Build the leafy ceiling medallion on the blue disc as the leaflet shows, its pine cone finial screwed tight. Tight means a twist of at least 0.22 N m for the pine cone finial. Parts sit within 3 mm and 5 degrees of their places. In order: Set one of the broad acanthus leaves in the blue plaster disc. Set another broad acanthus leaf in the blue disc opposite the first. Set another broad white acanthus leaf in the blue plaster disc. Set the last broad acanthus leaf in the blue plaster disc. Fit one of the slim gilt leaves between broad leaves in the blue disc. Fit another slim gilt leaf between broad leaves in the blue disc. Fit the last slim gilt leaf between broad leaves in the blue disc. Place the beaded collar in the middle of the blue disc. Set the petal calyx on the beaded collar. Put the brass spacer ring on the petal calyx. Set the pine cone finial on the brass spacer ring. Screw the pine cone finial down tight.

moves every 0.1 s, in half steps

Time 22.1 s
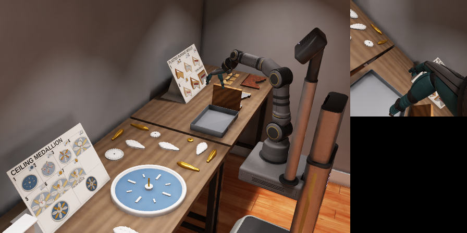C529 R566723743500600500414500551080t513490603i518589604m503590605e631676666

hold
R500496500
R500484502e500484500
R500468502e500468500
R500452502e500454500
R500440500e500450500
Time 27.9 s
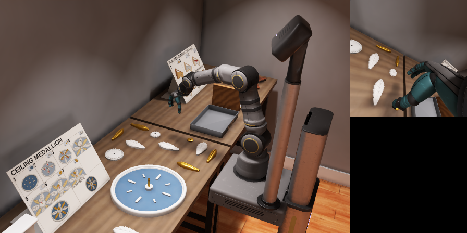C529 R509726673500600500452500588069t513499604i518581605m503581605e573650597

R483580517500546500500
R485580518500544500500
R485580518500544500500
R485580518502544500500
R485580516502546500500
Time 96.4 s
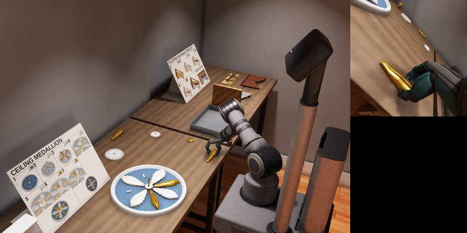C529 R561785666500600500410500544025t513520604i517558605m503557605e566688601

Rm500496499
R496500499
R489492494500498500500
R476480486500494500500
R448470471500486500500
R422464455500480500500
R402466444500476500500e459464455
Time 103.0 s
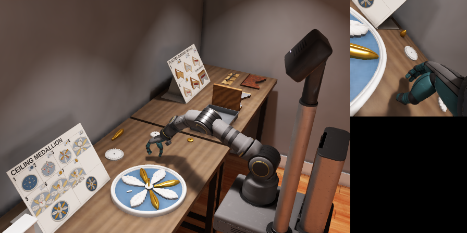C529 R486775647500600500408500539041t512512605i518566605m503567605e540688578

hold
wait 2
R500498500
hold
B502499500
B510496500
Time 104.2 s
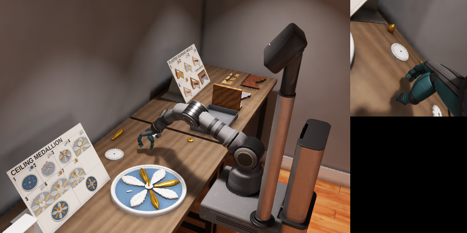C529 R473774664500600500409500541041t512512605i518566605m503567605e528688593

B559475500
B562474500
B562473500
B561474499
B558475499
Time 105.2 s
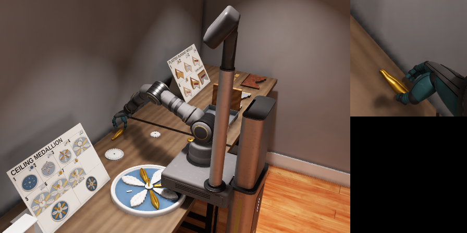C529 R436775709500600500409500541041t512512605i518566605m503567605e490688639

hold
hold
hold
hold
hold
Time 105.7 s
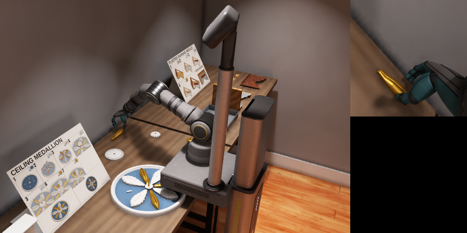C529 R435774710500600500409500541041t512512605i518566605m503567605e489688640

hold
hold
R496504510
R493512517
R493530517
R498546510t500504500i500498500m500497500
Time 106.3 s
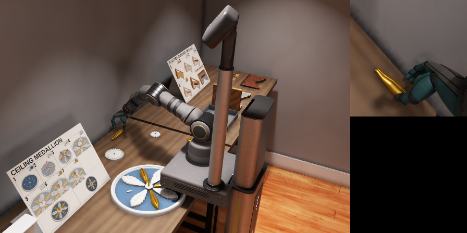C529 R434778712500600500409500541041t512512605i518566605m503567605e488692642

R499552504t500506500i500495500m500495500
R500544500t500506500m500495500
R500530500t500505500i500496500m500495500
R500518500t500504500i500496500m500495500
R502508500t500504500i500496500m500494500
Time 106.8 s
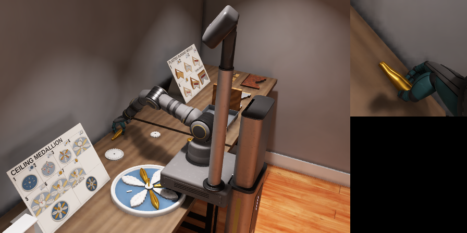C529 R434785712500600500409500541028t513519605i518560605m503559606e488697644

Rt500504500i500496500m500494500
R502502500t500501500i500501500m500499500
Rt501506499i500498500m500499499
Rt501511497i500495499m500498498
R500502500t501513497i500493499m500496499
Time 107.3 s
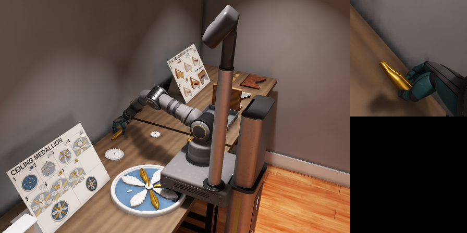C529 R434785712500600500409500541025t513521604i518559605m503558605e488697645

hold
Ri499492498m500494498
Rm501495498
R500500498500498500500
R501492492500494500500
R503482480500488500500
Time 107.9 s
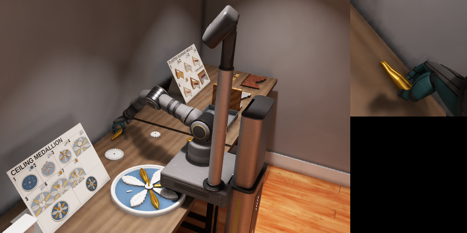C529 R434785712500600500408500540024t513521604i517558605m504558605e488697644

R509472457500476500500
R513468435500466500500
R515470417500458500500
R516472411500456500500
R517474410500454500500
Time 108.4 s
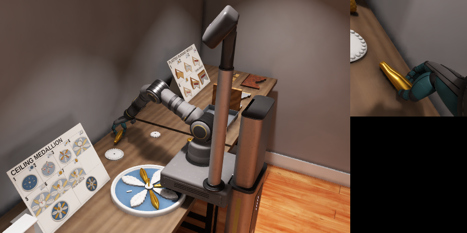C529 R437780698500600501401500516024t513521605i517558605m504557605e489686640

R519474408498454500500
R519476408498452500500
R519478408498454498500
R517478410500454498500
R517480408500454500500
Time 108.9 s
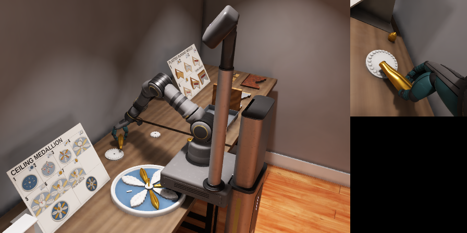C529 R441775678500600501402500482024t513521605i517558605m504557605e492676634

R517480408498454500500
R519482408498454500500
R517482408498454498500
R519482410500454498500
R519484410500454500500
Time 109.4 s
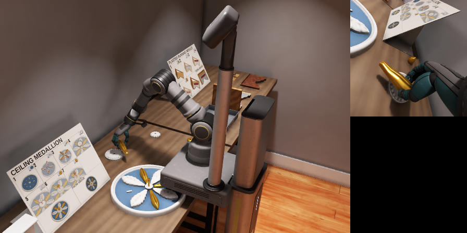C529 R444771658500600501414500449024t513521605i517558605m504557605e495668627

R519484410498454500500t500512497i500493498m500496499
R517486408498454500500
R517486408498454498500
R517488408500454500500
R519488408500454500500
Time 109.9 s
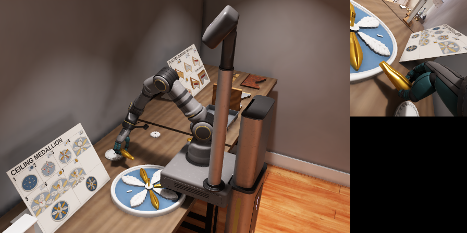C529 R448768637500600500436500423025t513521604i518558605m504558605e498663620

R519490408500454500500
R519492408498454498500
R517494410498454498500
R517496408498454500500
R517498408498454500500
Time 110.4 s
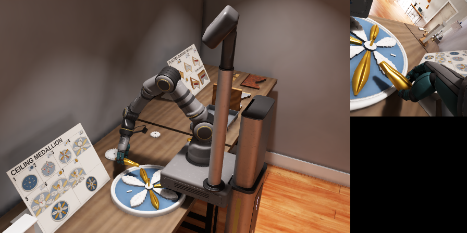C529 R452766617500600500467500406025t513521604i518558605m504558605e500660613

R519500408500454500500
R519506408500454500500
R517510408500456500500
R516518411498456500500
R516526415498456500500
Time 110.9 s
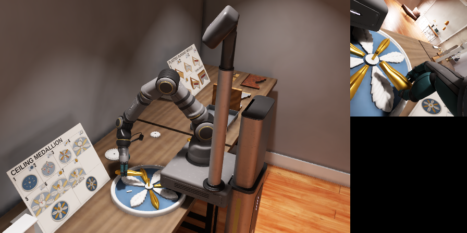C529 R455768596500600500501500400025t513521604i518558605m504558605e499661607

R514540425500456500500
R512550437500458500500
R509548459500466500500
R506538479498476500500
R503522494
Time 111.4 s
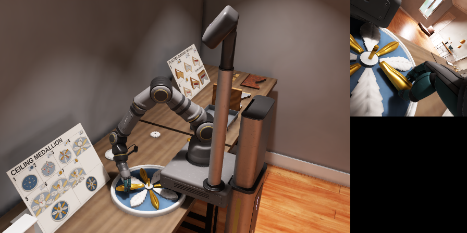C529 R458777584500600500529500404025t513521604i518558605m504558605e493667602

hold
hold
hold
R500502502500498500500
R499506504502496502500
R501512504
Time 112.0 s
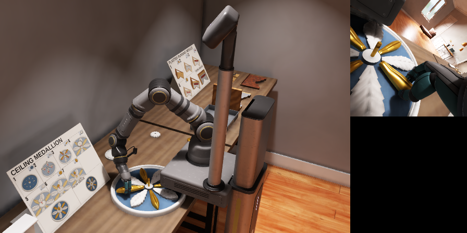C529 R458779584500600500532500405025t513521604i518558605m504558605e491669601

R502514502500496500500
R502514502
R500512502
hold
hold
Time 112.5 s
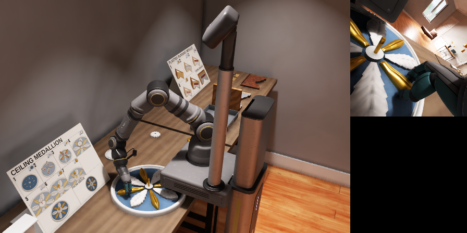C529 R458782584500600500534500406025t513521604i518558605m504558605e490671601

hold
Rt500506499i500497500m500498500
Rt501500500i500499500m500499500
R500498502t500499500i500501500m500501500
R500496502t500498500i500502500m500502500
R500480502t500498500i500502500m500503500
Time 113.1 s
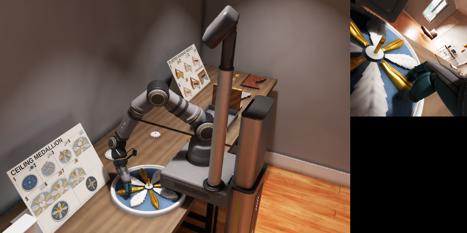C529 R458782584500600500534500406029t513519605i518560605m504559606e490670601

R499462506500502500500t500497500i500503500m500503500
R491448533500508500500t500494500i500506500m500506500
R481446566500516500500t500498500i500502500m500502500
R469458600500522500500t500494500i500506500m500506500
R465472618500524500500t500490500i500510500m500510500
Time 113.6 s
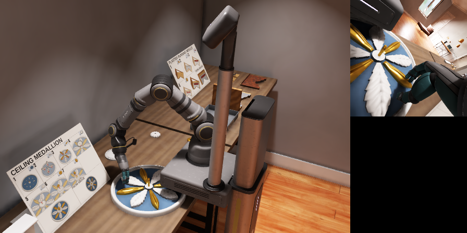C529 R454772596500600500525500403040t513513605i518566605m504566606e494666605

R461486625500524500500t500485500i500515500m500515500
R461496627500524500500t500482500i500517500m500518500
R461500627500526500500t500483498i500513499m500517499
R461504627500526500500i500508499
R461506627500526500500i500505499
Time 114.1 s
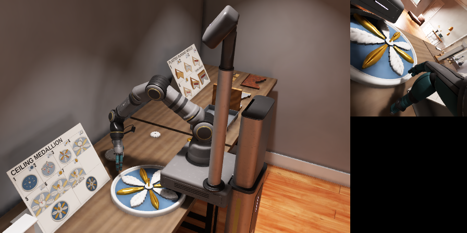C529 R446771623500600500506500400080t513491604i518587605m503588605e490671616

R461508625500524500500m500502500
R461510625500524500500
R462514623500526502500
R464520622502524502500
R466522612502524502500
